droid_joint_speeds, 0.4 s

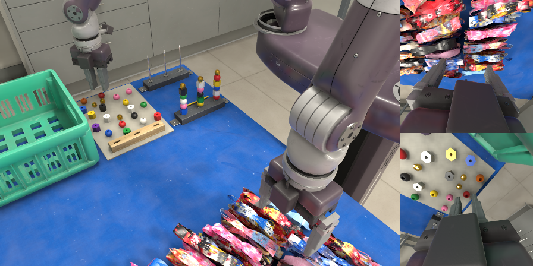R joints 34 53 17 69 0 41 -80, 467 -467 48, 0 0 -100, 71 -71 0, 26. L joints -2 19 26 115 0 19 2, 373 179 107, 0 0 -100, 0 -100 0, 94. Torso joints 766. Base. Camera 650 329 566, -41 -61 -68, -83 56 0

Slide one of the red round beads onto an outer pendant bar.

[0.00, 0.08, 0.01, -0.05, 0.00, -0.04, 0.00, 0.73, 0.00, 0.00, 0.00, 0.00, 0.00, 0.00, 0.00, 0.00, 0.000, 0.000, 0.000, 0.000]
